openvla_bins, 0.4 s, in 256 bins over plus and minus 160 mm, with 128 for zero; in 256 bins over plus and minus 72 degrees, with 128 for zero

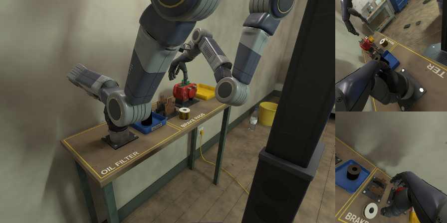R 53 -163 957, 0 90 44, -73 -30 61, 77, tips 15 1 125, 21 93 126, 4 93 126, -13 92 122, -28 94 108. L -216 35 818, -1 90 44, -83 24 -51, 64, tips 16 -8 125, 22 -87 125, 4 -88 126, -12 -81 122, -27 -84 111. Base. Camera 496, 0 -90 -44

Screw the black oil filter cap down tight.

128 128 128 128 128 128 205 128 128 128 128 128 128 128 128 128 128 128 128 128 128 128 128 128 129 128 100 114 196 129 144 129 129 117 128 128 120 128 128 120 128 128 125 127 128 128 128
